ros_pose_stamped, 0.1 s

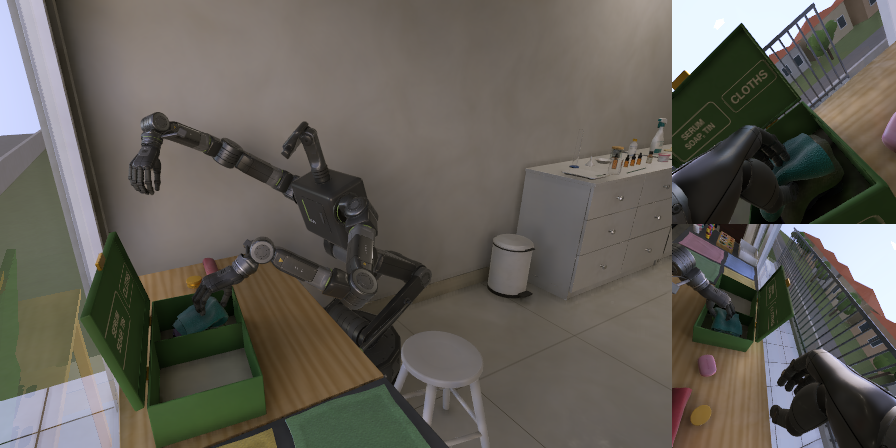R 694 -133 1074, 0 0 -100, 68 74 0, 28, tips 15 26 124, 21 68 126, 4 68 125, -13 69 122, -28 71 109. L 679 251 806, 27 -8 -96, -92 26 -28, 31, tips 15 -24 124, 21 -70 125, 4 -70 125, -13 -71 122, -27 -72 109. Base. Camera 978 1249 1419, -56 -75 -35, -80 60 -1
right_pose: {position: {x: 0.6944, y: -0.1326, z: 1.0736}, orientation: {x: -0.363, y: -0.932, z: 0.000, w: 0.002}}
right_gripper: {position: 0.0276}
right_thumb: {thumb_x: 0.0148, thumb_y: 0.0256, thumb_z: 0.1241}
right_index: {index_x: 0.0209, index_y: 0.0681, index_z: 0.1256}
right_middle: {middle_x: 0.0042, middle_y: 0.0684, middle_z: 0.1255}
right_ring: {ring_x: -0.0126, ring_y: 0.0686, ring_z: 0.1216}
right_little: {little_x: -0.0279, little_y: 0.0706, little_z: 0.1090}
left_pose: {position: {x: 0.6791, y: 0.2512, z: 0.8062}, orientation: {x: -0.596, y: 0.790, z: -0.115, w: 0.086}}
left_gripper: {position: 0.0310}
left_thumb: {thumb_x: 0.0151, thumb_y: -0.0237, thumb_z: 0.1243}
left_index: {index_x: 0.0206, index_y: -0.0698, index_z: 0.1251}
left_middle: {middle_x: 0.0041, middle_y: -0.0698, middle_z: 0.1253}
left_ring: {ring_x: -0.0128, ring_y: -0.0706, ring_z: 0.1217}
left_little: {little_x: -0.0275, little_y: -0.0724, little_z: 0.1095}
base: {forward: 0.0000, left: 0.0000, turn_left: 0.000}

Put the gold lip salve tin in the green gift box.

right_pose: {position: {x: 0.6945, y: -0.1327, z: 1.0736}, orientation: {x: -0.363, y: -0.932, z: 0.000, w: 0.001}}
right_gripper: {position: 0.0279}
right_thumb: {thumb_x: 0.0149, thumb_y: 0.0253, thumb_z: 0.1242}
right_index: {index_x: 0.0209, index_y: 0.0680, index_z: 0.1256}
right_ring: {ring_x: -0.0126, ring_y: 0.0690, ring_z: 0.1216}
right_little: {little_x: -0.0278, little_y: 0.0708, little_z: 0.1090}
left_pose: {position: {x: 0.6775, y: 0.2524, z: 0.8075}, orientation: {x: -0.597, y: 0.792, z: -0.103, w: 0.078}}
left_gripper: {position: 0.0358}
left_thumb: {thumb_x: 0.0154, thumb_y: -0.0210, thumb_z: 0.1243}
left_index: {index_x: 0.0205, index_y: -0.0720, index_z: 0.1252}
left_middle: {middle_x: 0.0041, middle_y: -0.0721, middle_z: 0.1254}
left_ring: {ring_x: -0.0128, ring_y: -0.0733, ring_z: 0.1217}
left_little: {little_x: -0.0275, little_y: -0.0751, little_z: 0.1094}
base: {forward: 0.0001, left: 0.0000, turn_left: 0.000}
